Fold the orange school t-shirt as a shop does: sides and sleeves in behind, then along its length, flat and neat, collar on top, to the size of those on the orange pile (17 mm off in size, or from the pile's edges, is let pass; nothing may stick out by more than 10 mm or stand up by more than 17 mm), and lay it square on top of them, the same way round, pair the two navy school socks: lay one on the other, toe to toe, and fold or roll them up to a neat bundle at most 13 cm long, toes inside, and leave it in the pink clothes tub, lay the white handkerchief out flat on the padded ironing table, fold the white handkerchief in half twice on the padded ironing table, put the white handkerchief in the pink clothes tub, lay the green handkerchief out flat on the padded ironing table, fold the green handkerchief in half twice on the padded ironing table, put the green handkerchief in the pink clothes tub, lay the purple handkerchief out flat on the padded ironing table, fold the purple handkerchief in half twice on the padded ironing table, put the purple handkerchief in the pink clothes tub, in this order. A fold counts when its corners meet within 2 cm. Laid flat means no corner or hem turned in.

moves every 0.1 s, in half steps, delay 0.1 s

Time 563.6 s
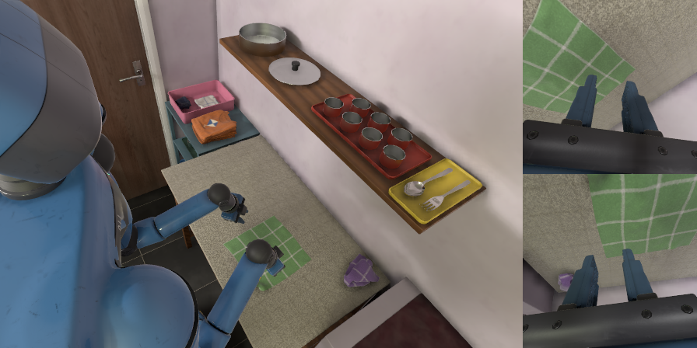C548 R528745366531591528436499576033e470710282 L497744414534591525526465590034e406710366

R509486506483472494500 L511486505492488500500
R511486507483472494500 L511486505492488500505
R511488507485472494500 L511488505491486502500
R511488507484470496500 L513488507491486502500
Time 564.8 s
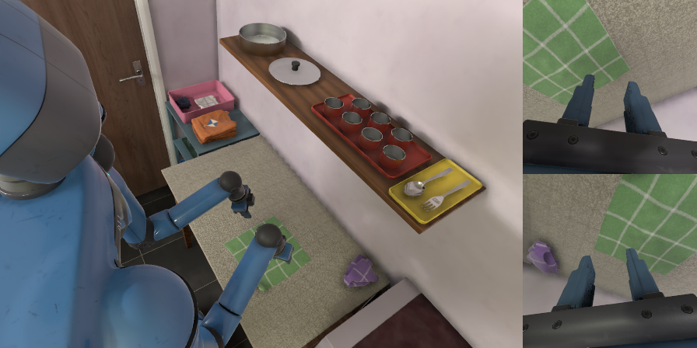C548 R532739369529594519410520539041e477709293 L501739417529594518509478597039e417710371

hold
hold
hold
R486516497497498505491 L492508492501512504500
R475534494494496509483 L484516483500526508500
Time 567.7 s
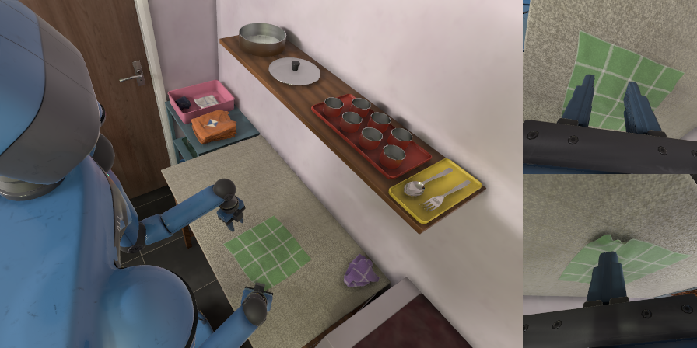C548 R514767351512582556402500521000e453708261 L490750407517598504566486574039e411710368

R500502500500502500500
R497512503500514500500
R493526504500528500500
R491530504500534500500
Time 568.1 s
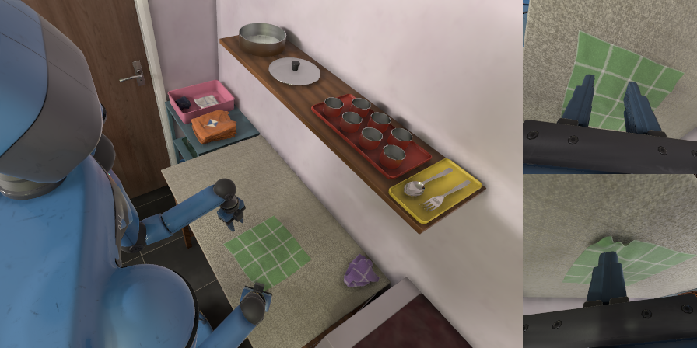C548 R514770352516582555404500529000e453708260 L490750407517598504566486574039e411710368

R493530504500534500500
R493530504500534500500
R493528504500534500500
R499520506500526500500
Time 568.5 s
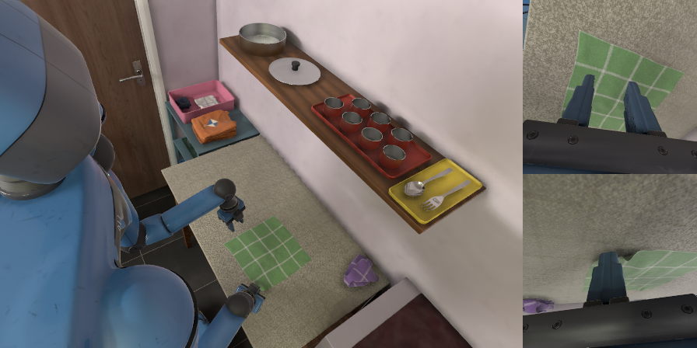C548 R512777353530582549415500553000e456708257 L490750407517598504566486574039e411710368

R506510508500520500500
R508508508500516500500
R508508508500514500500
R506504508500510500500
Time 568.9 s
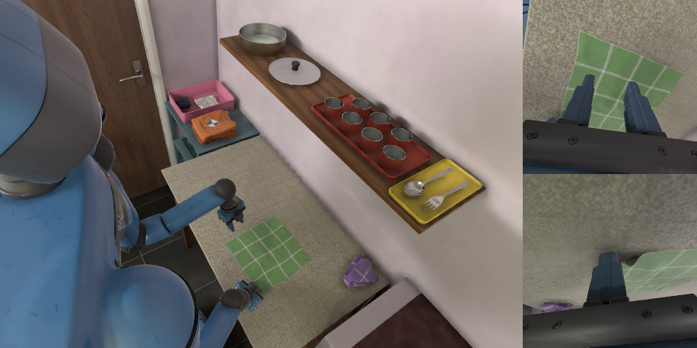C548 R513779355537582544424500565000e459708259 L490750407517598504566486574039e411710368

R508500510
R510500509498500501500
R508500508
R508500508498500501500
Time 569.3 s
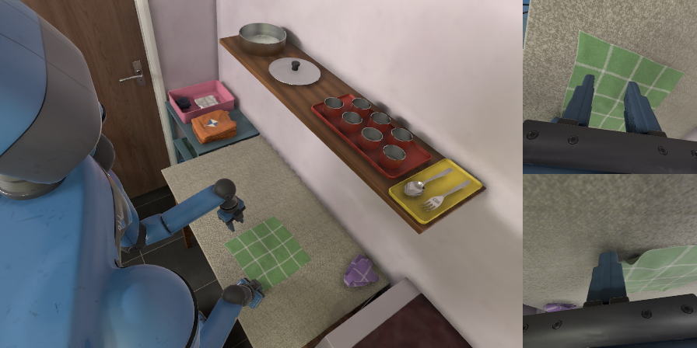C548 R515780357538582542426500567000e460709262 L490750407517598504566486574039e411710368

R508500510
R508500510500500502500
R508502508497500503500
R505504505492500506500
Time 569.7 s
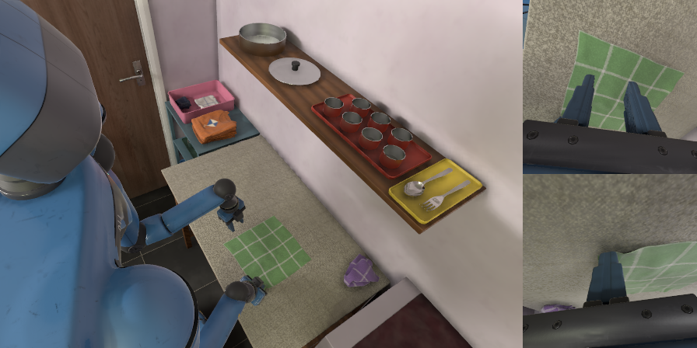C548 R517780359537583541426500567000e462710265 L490750407517598504566486574039e411710368

R501504502489500510500
R500504500487500511500
R502504500486500513500
R499504496489500512500
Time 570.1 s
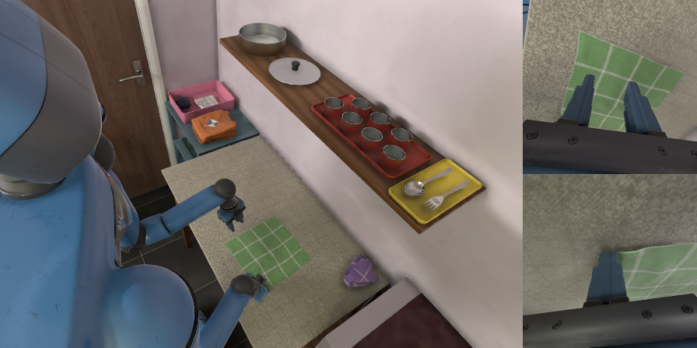C548 R518781359531589533426500567000e464710270 L490750407517598504566486574039e411710368

R499502489490500508500
R497500487490500508500
R499500487492500508500
R499500487492500508500
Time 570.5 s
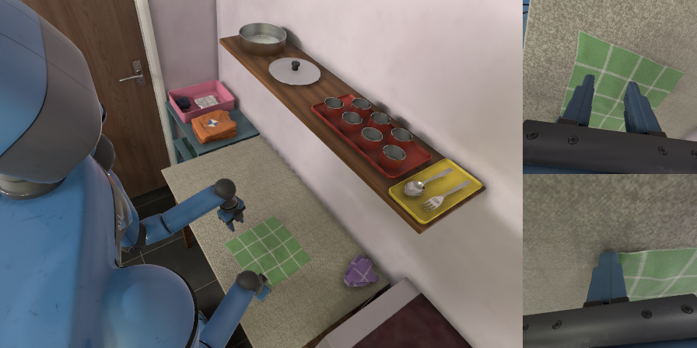C548 R517782357524593526426500567000e465710273 L490750407517598504566486574039e411710368

R499500487492500508500
R501500488492500508500
R499502487490500508500
R497502487490500508500
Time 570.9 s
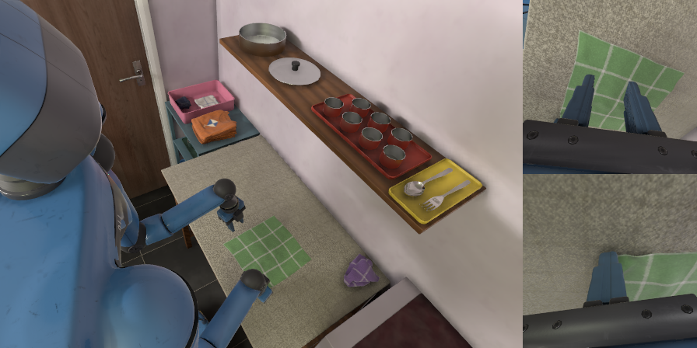C548 R517782354517597519426500567000e466710275 L490750407517598504566486574039e411710368

R499500489492500508500
R500500494487500511500
R501502496482500516500
R500502498479500517500
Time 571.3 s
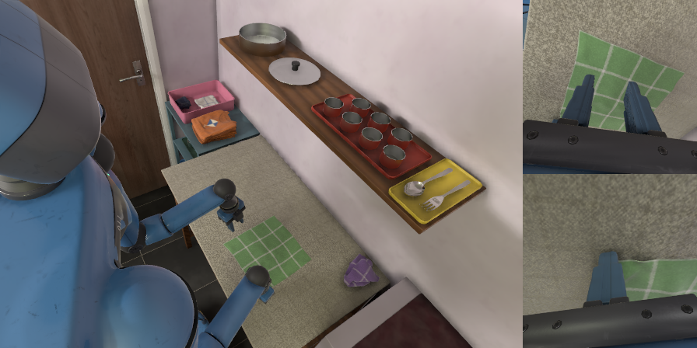C548 R517782352509599509426500567000e470710280 L490750407517598504566486574039e411710368

R500496502482498516500
R506476510492490508500
R510454519502482499500
R511442523508478494500
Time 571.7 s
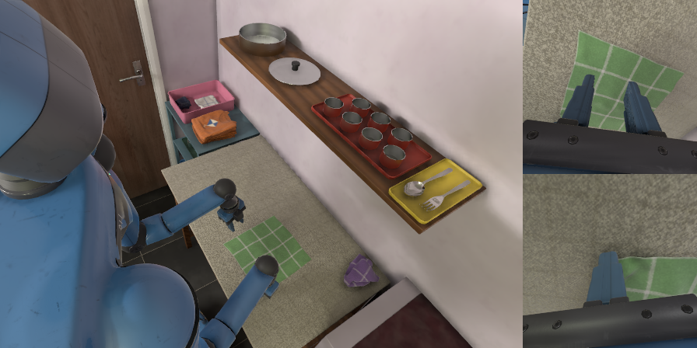C548 R518777354502600503421500561000e473710286 L490751408517599504566486574039e411710368

R509446521510480494500
R505468512505488495500
R503490505
hold
